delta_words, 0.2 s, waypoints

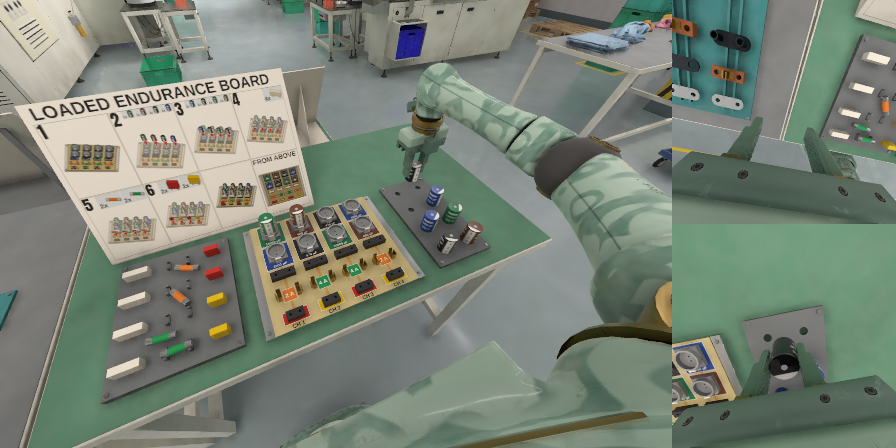R 210 415 548, 1 100 1, 91 -2 42, 34. L -534 330 70, 0 100 0, 92 0 40, 58. Base. Head -23 50. Camera 494, 0 76 65, 100 0 0

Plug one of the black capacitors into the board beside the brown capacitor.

R left 49 up 8 near 22 cw 1 close 10 L right 0 B500500500 E500500
